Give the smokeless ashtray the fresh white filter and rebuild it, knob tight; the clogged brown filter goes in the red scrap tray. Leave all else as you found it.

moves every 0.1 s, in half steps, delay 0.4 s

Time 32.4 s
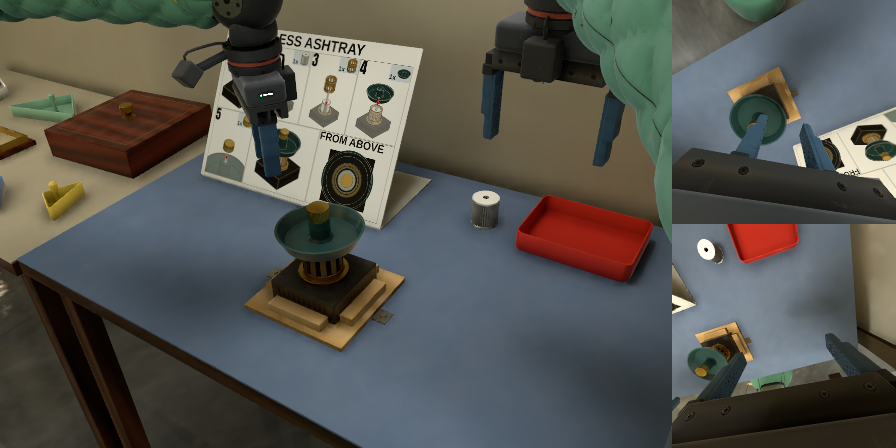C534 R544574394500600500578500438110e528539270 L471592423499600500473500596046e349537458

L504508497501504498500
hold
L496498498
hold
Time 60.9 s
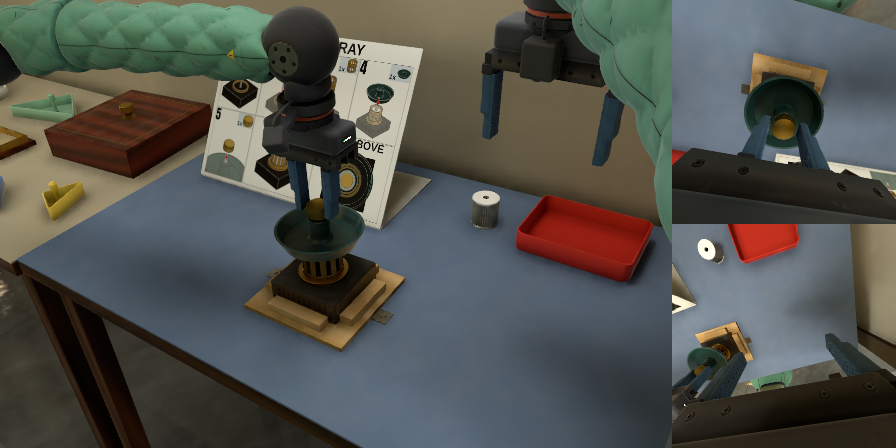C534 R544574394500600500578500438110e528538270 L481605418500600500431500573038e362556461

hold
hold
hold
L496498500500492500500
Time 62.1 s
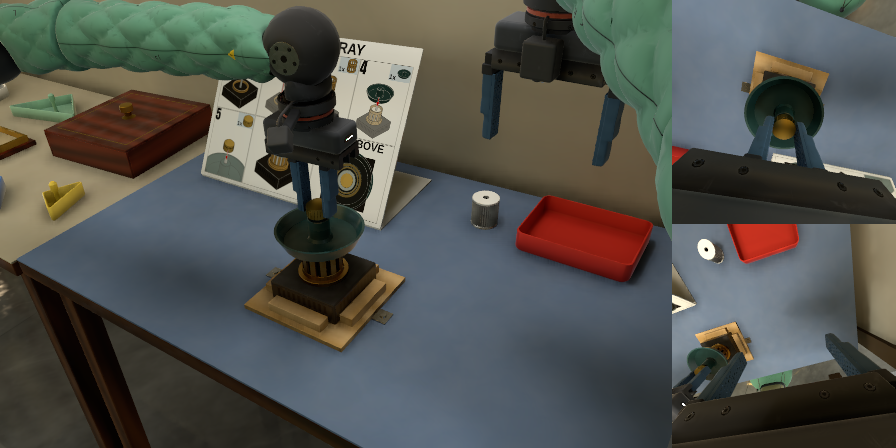C534 R544574394500600500578500438110e528539270 L481605418500600500406500534029e361551460

L496496500500388500500e507468481
L496496500500390500500
L496496500500390500500
L496496500500388500500e512466477
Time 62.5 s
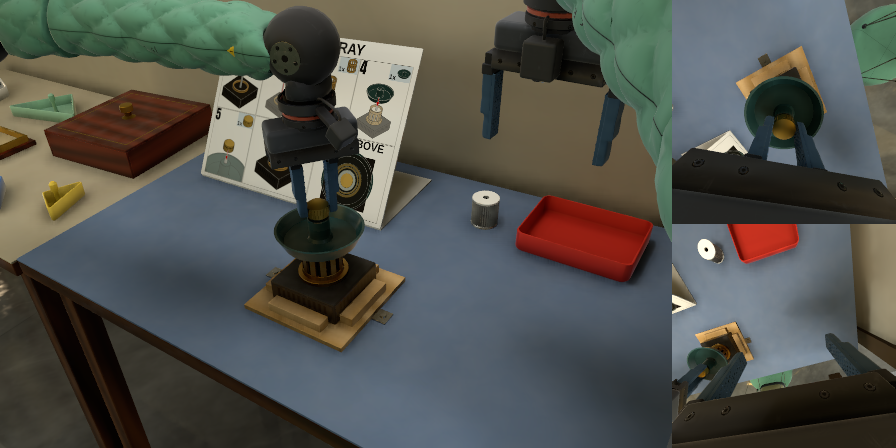C534 R544574394500600500578500438110e528538270 L481605418500600500412500453029e360543457

L496496500500390500500
L496496500500388500500
L496496500499390502500e515462470
L496494500499392502500
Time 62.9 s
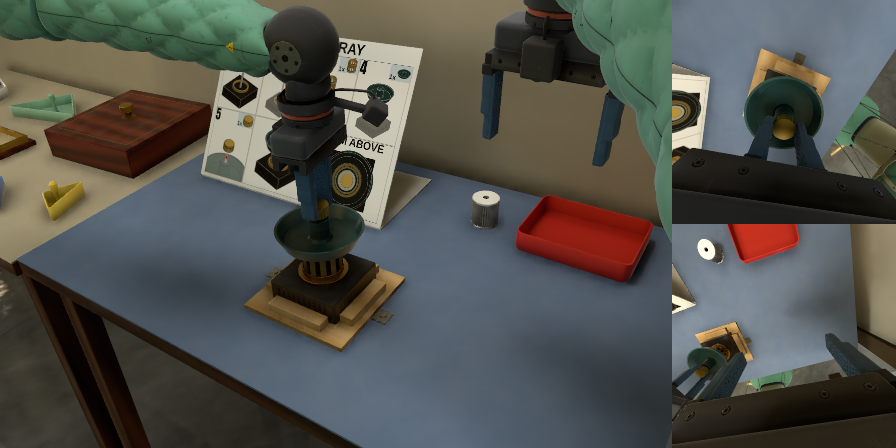C534 R544574394500600500578500438110e528539270 L481605418500600500475500403029e359534452

L497494501500390500500
L497494501500392500500
L497494501500392500500e519460458
L496494500500392500500
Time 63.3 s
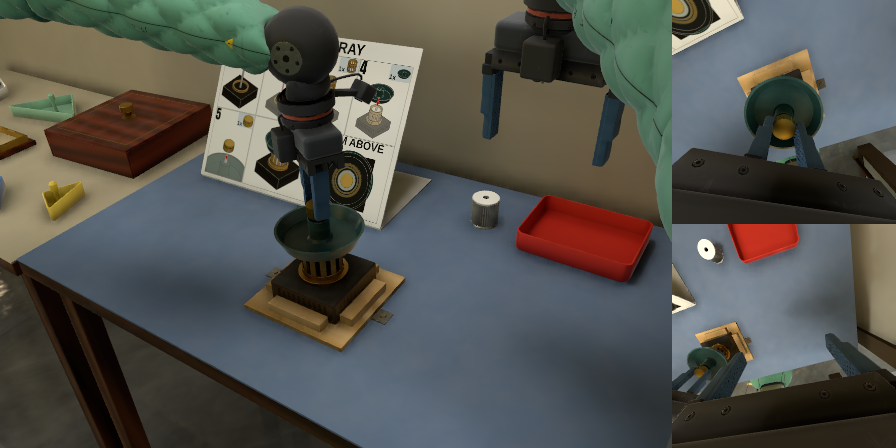C534 R544574394500600500578500438110e528538270 L481605418500600500556500417029e359524446

L496494500502388501500
L496494500502390501500
L496494500500390500500e527460442
L497494501500400500500
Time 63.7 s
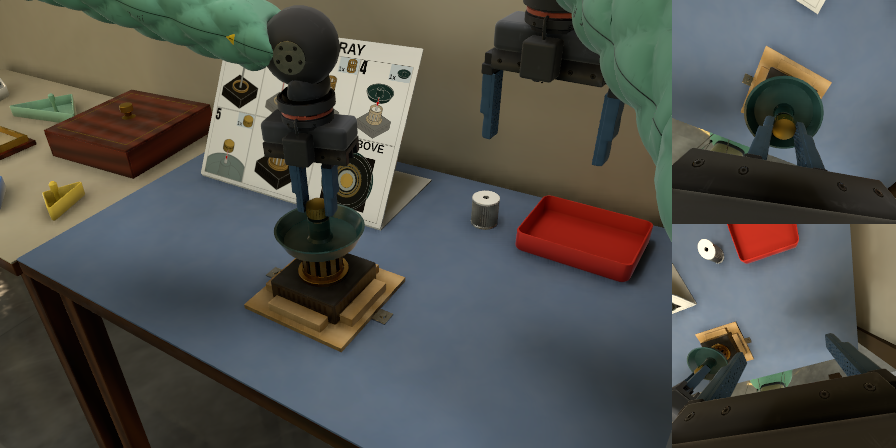C534 R544574394500600500578500438110e528538270 L481605418500600499599500485029e359513437

L497488501500438500500
L496482500500480500500
L496482500
L498484499
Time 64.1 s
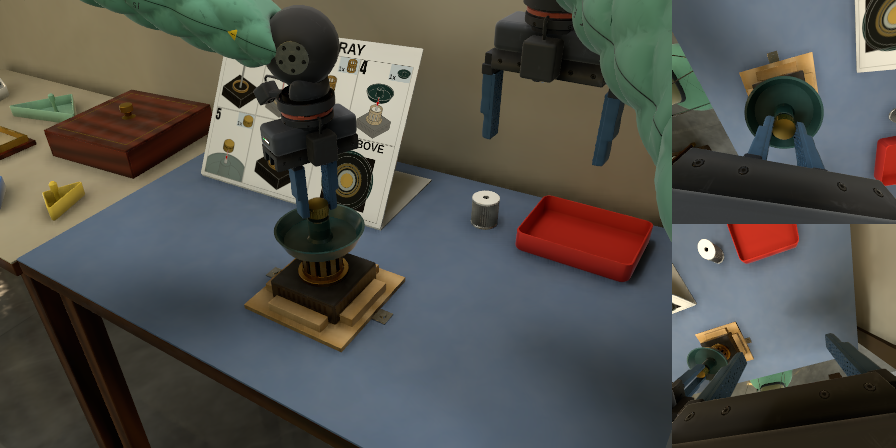C534 R544574394500600500578500438110e528539270 L481605418500600500577500564029e362502424

L498490499
hold
hold
hold
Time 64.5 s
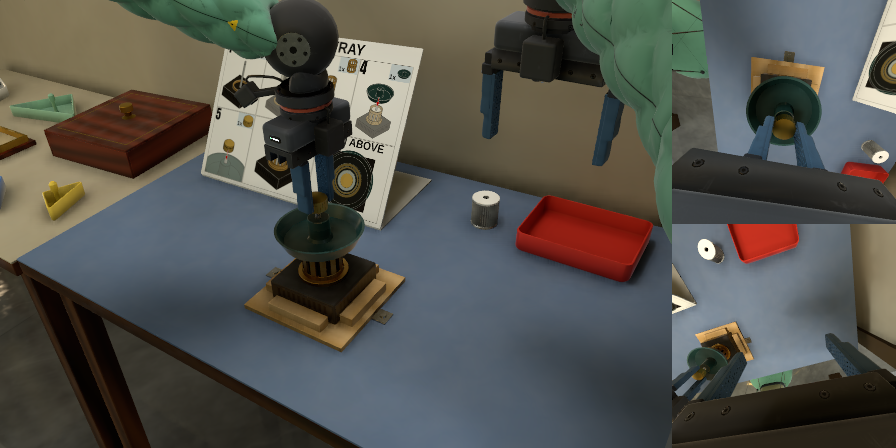C534 R544574395500600500578500438110e528539270 L480602419500600500564500576029e361500422

L484484501500510500500
L467474503500522500500
L436482508500538500500
L406500508500552500500
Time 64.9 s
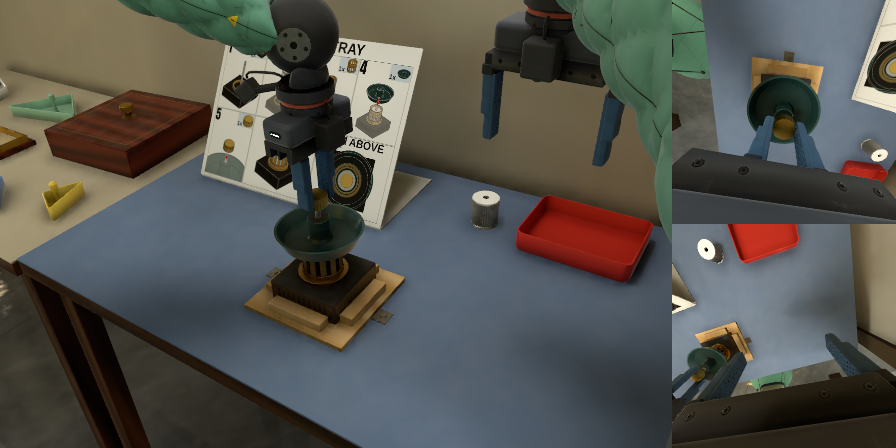C534 R544574394500600500578500438110e528539270 L481602418500600500565500576029e361500422

L394518511500558500500
L398534511500558500500
L405550510499558502500
L413560508499556502500
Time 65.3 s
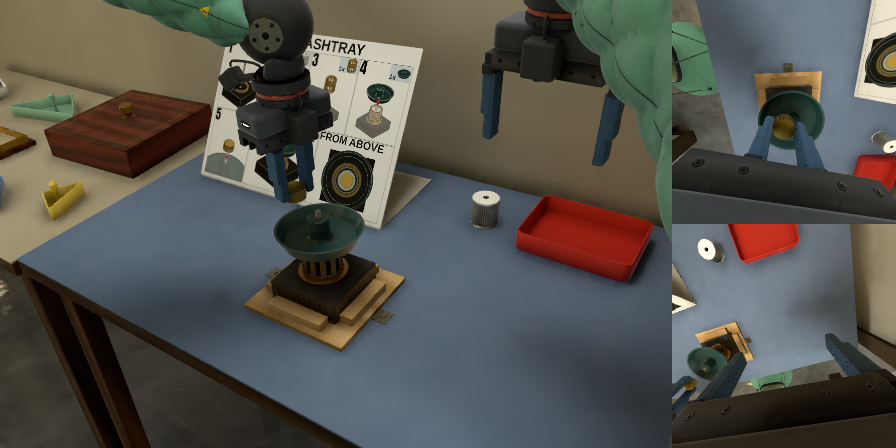C534 R544574394500600500578500438110e528539270 L468599420500600500583500556029e348500429

L422572508500556500500e461550554
L432578506500558500500
L446586504500558500500
L460592504500554500500
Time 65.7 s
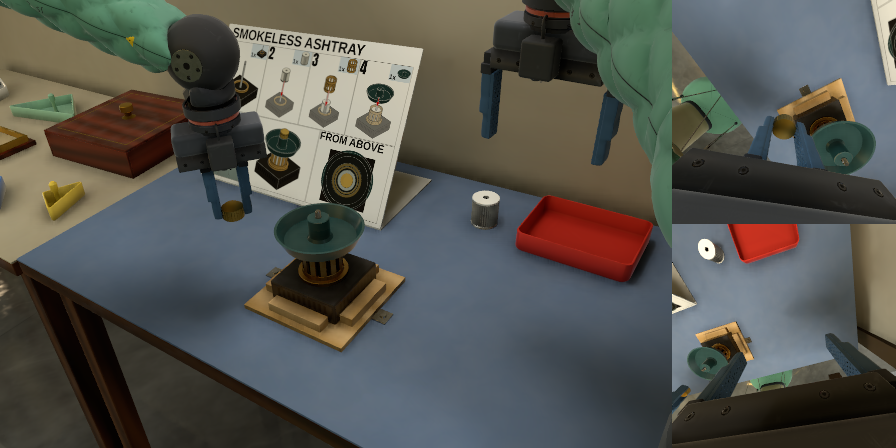C534 R544574394500600500578500438110e528539270 L447610422500600500599500514029e330507442

L477580502500544500500
L488562501500532500500
L494540499500516500500
L496522498e516532517
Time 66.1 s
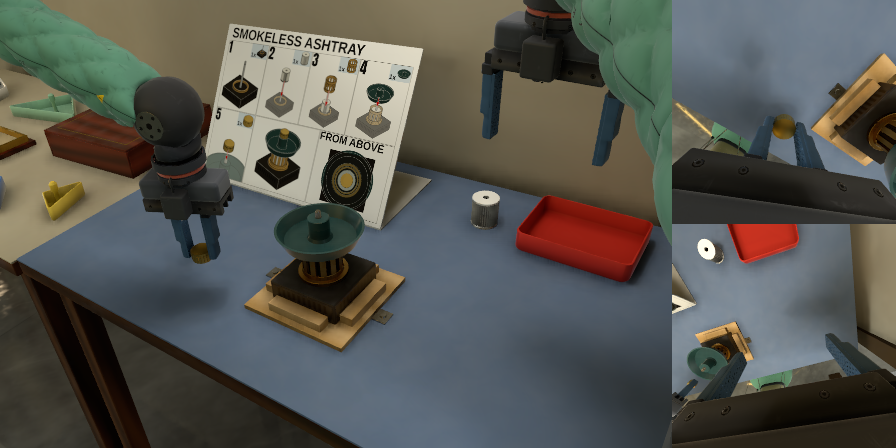C534 R544574394500600500578500438110e528539270 L435630423500600500596500471029e325519452

L498506499e512526513
Le510516507
hold
hold
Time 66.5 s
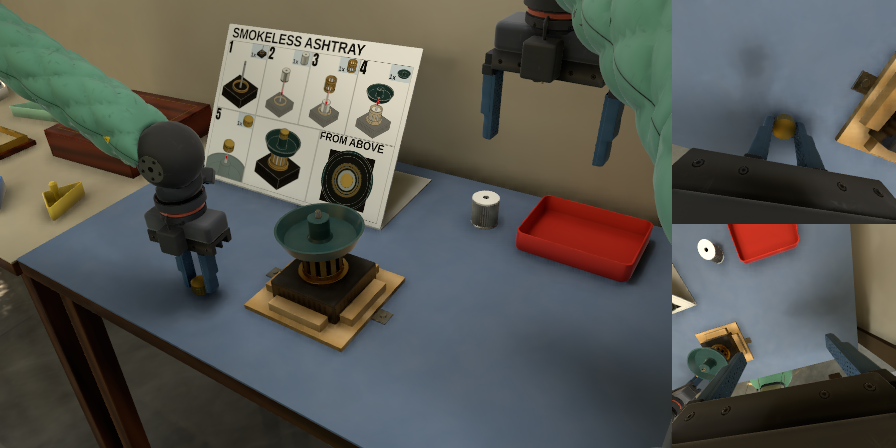C534 R544574394500600500578500438110e528539270 L434640423500600500590500457029e326526457

L498498499
hold
L498500499500500500517
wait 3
L497486501
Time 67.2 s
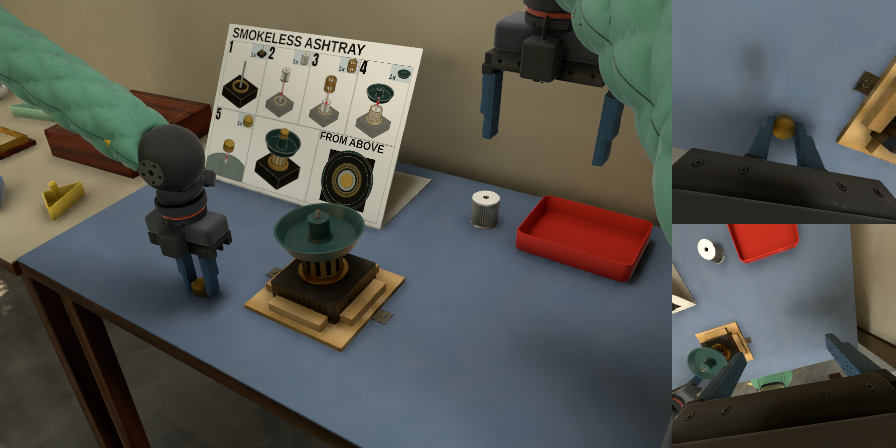C534 R544574394500600500578500438110e528539270 L434640423500600500591500458029e326527457

L496468500
L501440498501500498504
L508414497
L521398497
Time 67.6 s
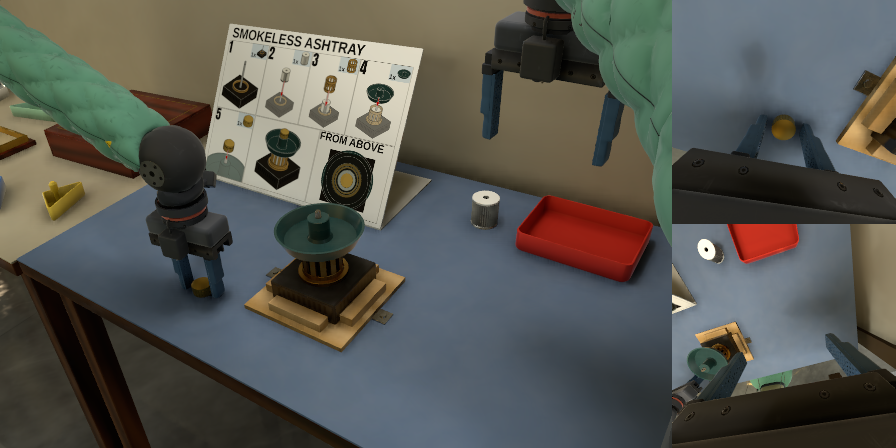C534 R544574394500600500578500438110e528539270 L434641423500600499591500458046e326527457

L538402495e523474480
L557408493e546474476
L570420491
L581434491
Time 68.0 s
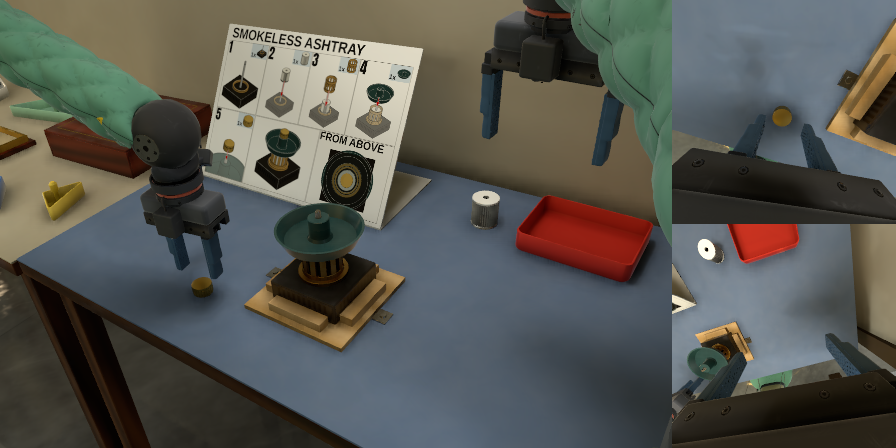C534 R544574394500600500578500438110e528539270 L436626423501600500591499458050e322521454

L588446491
L594460487500500500500
L598474487e605510475
L591492488e599518476
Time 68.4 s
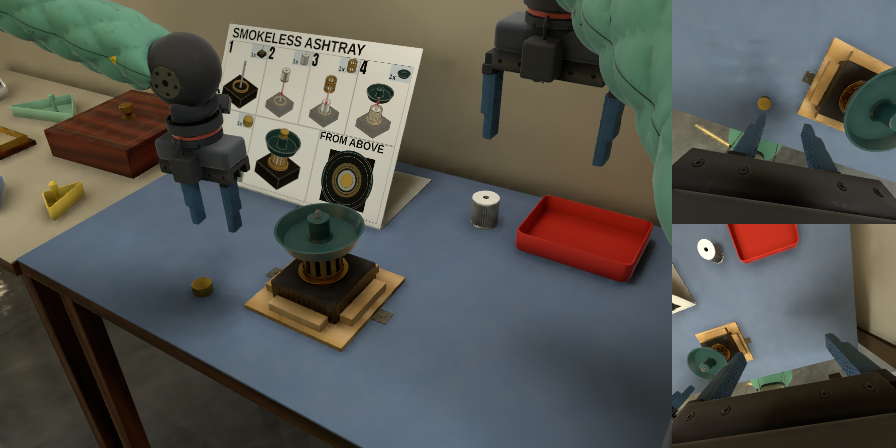C534 R544574394500600500578500438110e528539270 L450607422500600500591500458050e333515448

L576512491e589526484
L547534495
L519550498
L500552500
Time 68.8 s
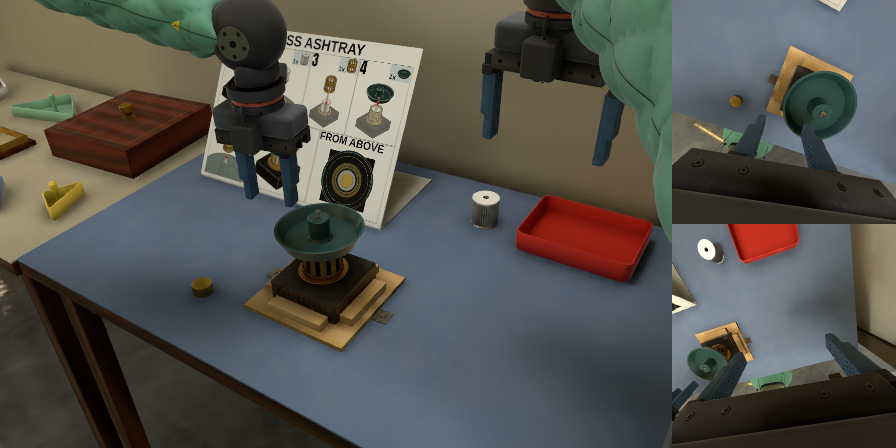C534 R544574394500600500578500438110e528539270 L472600419499600500591500458050e352516442

L496536500
L496516498
L498506499
hold
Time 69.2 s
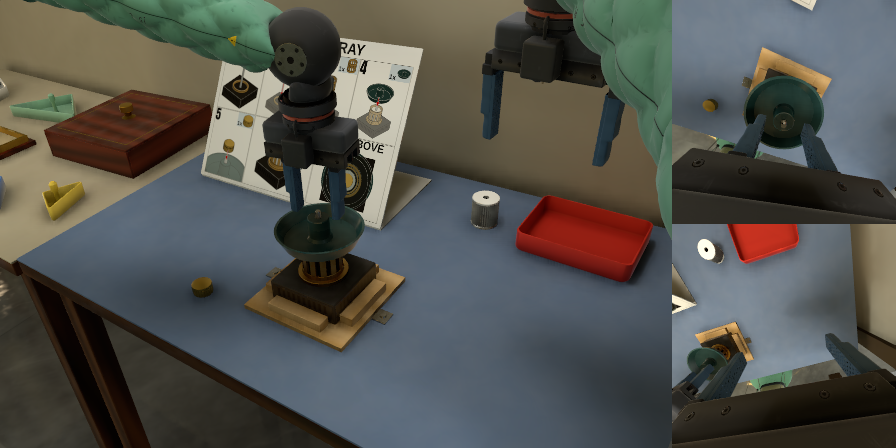C534 R544574394500600500578500438110e528538270 L481609418499600500591500458050e360520443

hold
L496496500500500500460
L496496500500500500460
L498498499500500500460
